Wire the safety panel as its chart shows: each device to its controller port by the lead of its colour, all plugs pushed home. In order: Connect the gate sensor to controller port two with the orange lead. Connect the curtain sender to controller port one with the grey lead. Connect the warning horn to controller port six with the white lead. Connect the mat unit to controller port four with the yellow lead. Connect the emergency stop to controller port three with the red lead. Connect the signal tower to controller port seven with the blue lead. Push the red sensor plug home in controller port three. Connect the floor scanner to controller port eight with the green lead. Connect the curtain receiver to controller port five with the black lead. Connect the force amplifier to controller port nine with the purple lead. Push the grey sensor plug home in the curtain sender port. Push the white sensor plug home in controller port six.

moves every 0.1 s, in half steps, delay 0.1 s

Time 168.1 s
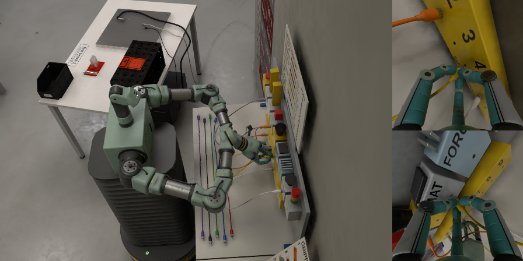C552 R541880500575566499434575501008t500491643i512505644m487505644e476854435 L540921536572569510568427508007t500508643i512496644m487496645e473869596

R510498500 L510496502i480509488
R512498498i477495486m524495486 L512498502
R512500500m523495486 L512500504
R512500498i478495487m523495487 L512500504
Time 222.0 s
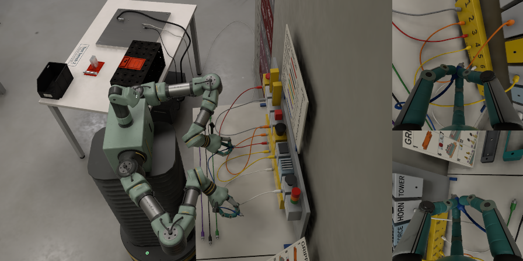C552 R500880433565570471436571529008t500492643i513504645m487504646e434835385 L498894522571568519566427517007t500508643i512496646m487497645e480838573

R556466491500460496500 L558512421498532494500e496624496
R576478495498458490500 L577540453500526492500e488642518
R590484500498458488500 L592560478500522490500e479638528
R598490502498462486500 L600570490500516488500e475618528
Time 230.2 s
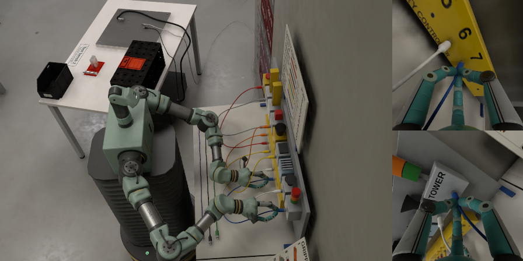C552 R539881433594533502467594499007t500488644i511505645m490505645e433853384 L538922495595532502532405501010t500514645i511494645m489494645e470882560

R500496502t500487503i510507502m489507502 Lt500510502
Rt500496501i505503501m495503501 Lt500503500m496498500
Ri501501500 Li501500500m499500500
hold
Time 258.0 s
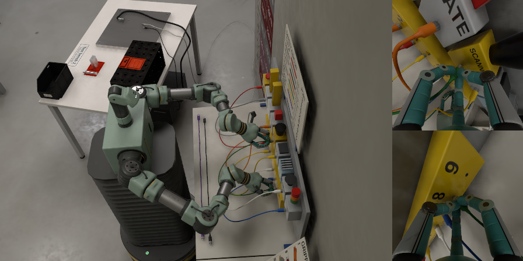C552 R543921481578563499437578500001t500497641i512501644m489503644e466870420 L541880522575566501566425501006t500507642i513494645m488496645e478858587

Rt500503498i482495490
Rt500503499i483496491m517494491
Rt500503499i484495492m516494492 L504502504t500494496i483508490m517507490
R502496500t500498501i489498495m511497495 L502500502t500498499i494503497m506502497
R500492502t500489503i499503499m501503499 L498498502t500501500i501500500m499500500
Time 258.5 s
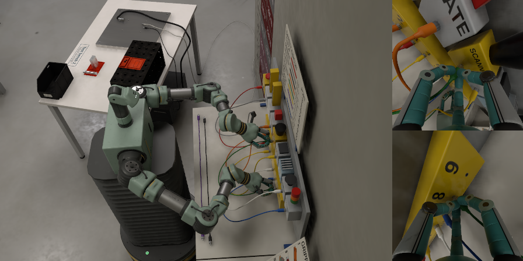C552 R543921481578563499437578500002t500497642i512501644m489503645e466870420 L541880522575566501566425501007t500507642i513494645m488496645e478858587

R498490502t500484505i506507502m494507502 L498496500t500502500i502499500m498499500
R496492502500500498500t500485504i508508502m492508502 L496496502498500498500t500504501i502499500m498499500
R486500502500498492500i507509502m492507502 L488498502498500490500t500505501i503498500m497498500
R480504502500498484500i503505501m496503500 L480502502498500482500
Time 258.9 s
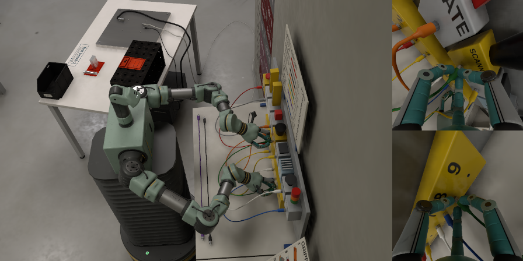C552 R543920482578563500437578500022t500481646i517507646m484509646e466870420 L542880522575566501566425502012t500510643i516493646m485495645e478858588

R474508501500498478500 L474506499500500476500t500505501m498498500
R474510501500500476500i499500500m500499500 L474508499501500474500t500506502i501498500m499497500
R478512502500498476500 L478508500503500474500t500507503m499497501
R482512502500498476500 L482508502500500476500m499497501
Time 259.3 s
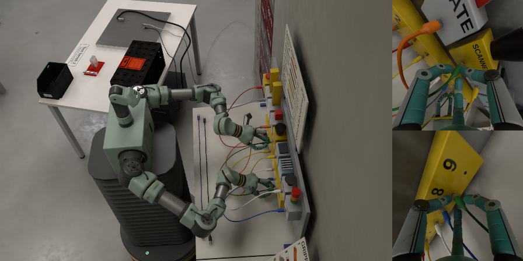C552 R539922482585553500447585500027t500479647i518511646m481511646e462877418 L538881522584554501554416501021t500516644i518491646m483492645e476864589

R484510502500498478500 L484508502500498476500i500499501
R484510502500498478500t500503500i498498500m503499500 L486508502501498474500t500499501i498501501m502500501
R488506502500498476500t500504499i496497498m505498498 L488508500501500474500t500497499i496502499m504502499
R492504500500498478500t500503500i498498500m502499500 L492504500500500476500t500499500i498501500m502501500
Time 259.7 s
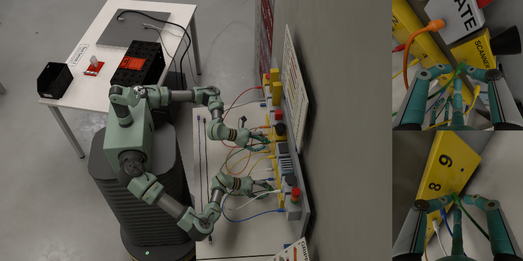C552 R537924482591541502459591500024t500480647i517510646m483510647e458883417 L536882522591541502541409501023t500519647i517490647m483490647e475869590

R496502500500500484500t500504498i494497497m506496497 L496502502500500484500
Rt500500501i500500501m500500501
Rt500504498i495497498m505497498
R498496502t500508497i492495496m508495496 Lt500497500i496502500m503502500
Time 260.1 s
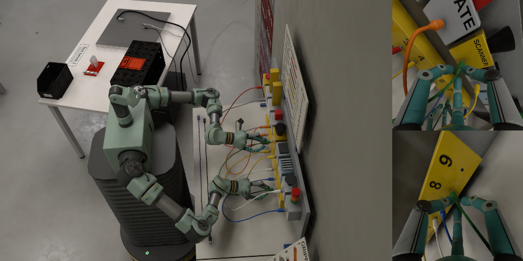C552 R537924481595533502467595500016t500483646i514508645m486508645e457885417 L536883522595532502532405501020t500518646i516491647m485491646e474871591

Rt500513494i486492492m515492492 Lt500496500m504502500
Rt500506497i493496496m507496496 Lt500496500i495503500m504502500
Rt500504499i493496497m506497498 Lt500496500i495503500m504502500
Rt500505498i492496496m507496496 Lt500496500m504502500
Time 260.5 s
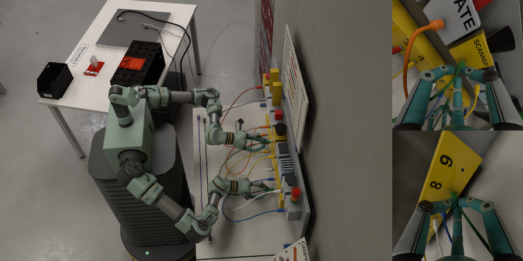C552 R537924482595532502468595500004t500489643i509505643m492504643e456885417 L536883522595533502532405501012t500514646i512493647m488493647e474871591

Rt500506497i491495495 Lt500498500i497502499m503502499
Rt500508497i489494494m510495495 Lt500494497i492505495m507504496
Rt500509496i488494493m511494494 Lt500493497i491505495m508505496
R498496502i488493493m512494493 L498496500t500493497i491505495m508505496
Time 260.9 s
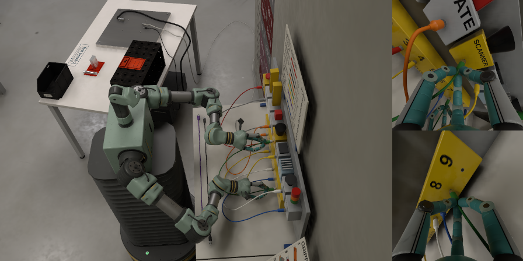C552 R537924482595532502468595500004t500490644i509505644m492504643e456885417 L536883522595532502532405501005t500511646i509495646m491495646e474871591

R500490500t500511495i486492492m513493492 L498492502t500495498i490505495m509505495
R504486500 L502488502t500495497i489506494m510505494
R512486498i486492491 L508488502t500494497i488506493m511506493
R518492500 L514492504i488506493
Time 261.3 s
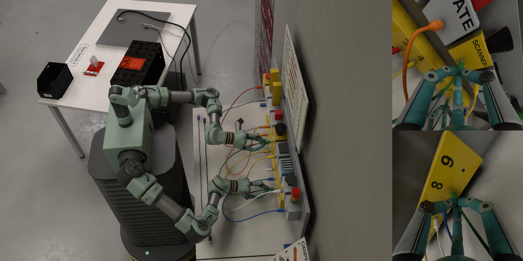C552 R537923482595532502468595500002t500491644i508504644m492504644e457885417 L536882522595532501532405501002t500509645i508496646m491496646e474870591

R524496498 L520496504t500493497i487507492m512506493
R526498498e516486510 L526500504t500491496i486508491m514507492
R526500498498500500500 Lt500491495i485508490m515507491
L522502504t500491495i484509490
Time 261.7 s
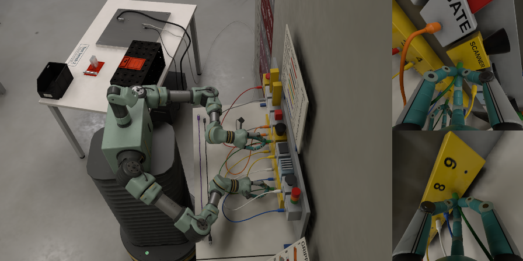C552 R538922481595532502468595500002t500491644i508504644m492504643e458883418 L537881522595532501532405501002t500508645i508495646m492496645e474869591

R518500500
R516498500
R508498500 L506500502t500491495m516509490
R502498500 L498500502
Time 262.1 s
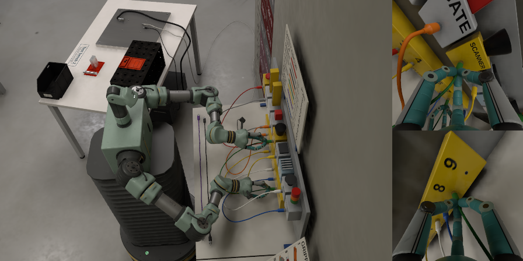C552 R538922481595532502468595499002t500492644i508505644m492504643e458883418 L538881522595533501533405501002t500507644i508495646m492496645e474869591

R500498502 L498500500
hold
R502496502
L500498502
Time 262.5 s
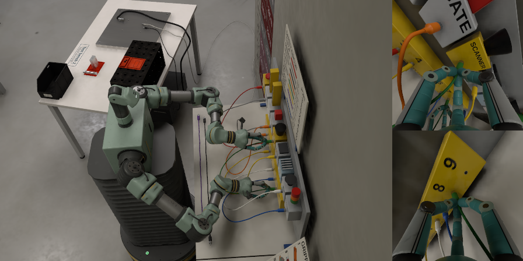C552 R538922481595532502468595499002t500491644i509505644m492504644e458883418 L537881522595532502532405501001t500508645i508496646m492496645e475870591

hold
Rm514493492 Lt500491495m515508491
Rt500505497i491495495m508496495 Lt500496497i490505493m509504494
Rt500495500i502502500m497502500 Lt500506500i502499498m498498499
Rt500488502i509506502m490507503 Lt500513502i510494501m490493501
Rt500487503i511507503m488507504 Lt500514503i511493502m489492502
Rt500488503 Lt500512502i509494502m490494502
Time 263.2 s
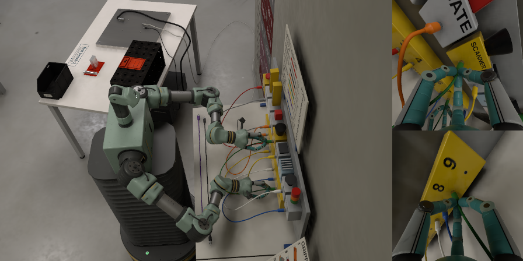C552 R539922481595532502468595499015t500484645i513508645m487507645e458883418 L538881522595533502533405501014t500516645i513493645m487493645e474870591

Rt500496501m496502501 Lt500504501i504497501m496497501
Ri501501500 Li501499500
Rt500501500 Lt500499500
R496496500 L494496500
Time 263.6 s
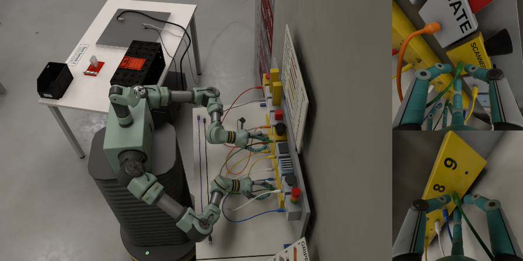C552 R539922481595532502468595499028t500477647i519511647m481511647e458883418 L538881522595533501533405501029t500523647i519489647m481488647e474870591

R494494500 L492494500m500501500
R490490502 L488490500
R484484502 L486486502
R476476506500502504500 L476476506500498504500
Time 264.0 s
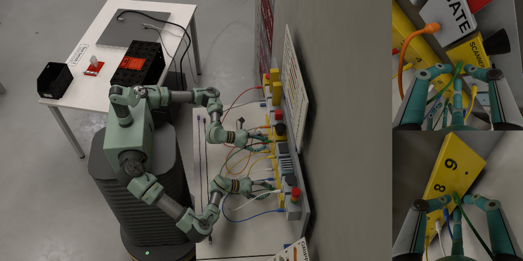C552 R537921481595532502468595499028t500478647i519511646m481511647e458883417 L536880522595533501533405501028t500522647i519489647m481489647e474870590

R468464507502506508500 L468466509498494508500
R456448511504512516500 L452452523496488518500
R446436513504518524500 L443444537496482524500
R446438513503518526500 L443448553495482526500
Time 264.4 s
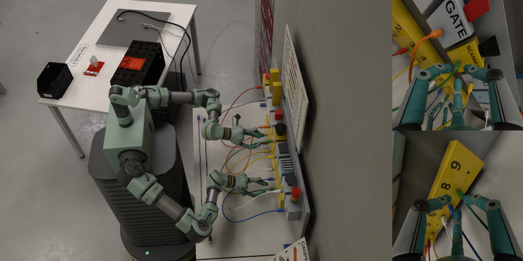C552 R531914482591540497460592503028t500478647i519511646m481511647e458882417 L529873526591541506541409505028t500522647i519489647m481489647e474872588

R452448511502514524500 L451462559498484522500e498506498
R458458507502514520500 L457474563498488520500e509444540
R452456507502514520500 L452480577498486518500e516364590
R444452505502514522500e517502530 L442488597498484520500e504328620
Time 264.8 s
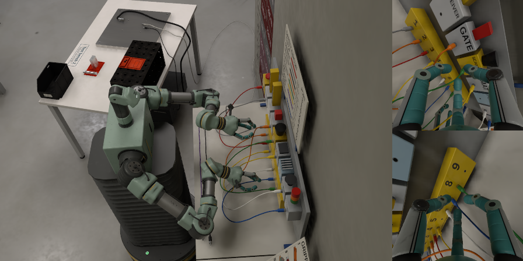C552 R522906483584553490448585509028t500478647i519511646m481511647e460883421 L521869536584552512551415510028t500522647i519489647m481489647e475864593

R436448503502514522500e519500532 L432494615498484522500e480338624
R434446501502514520500e527478529 L430498617496486524500e460370615
R434448503504514520500e544430519 L430500615496486524500e448394607
R436450501502514520500e560362507 L432504613496484522500e440424601
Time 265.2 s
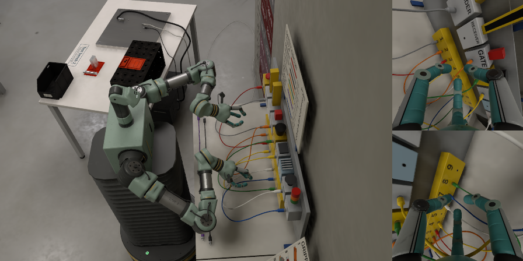C552 R511898484576563485438577514028t500478647i519511646m481511647e465880425 L509869556576563518560422517028t500522647i519489647m481489647e470837615

R438458487502520518500e558320499 L434510607498480520500e442450587
R441474467500528514500e542318497 L436522599498474516500
R443492443500538510500e522336496 L442534587500466510500
R447508423500544504500e506362498 L446544577500458504500
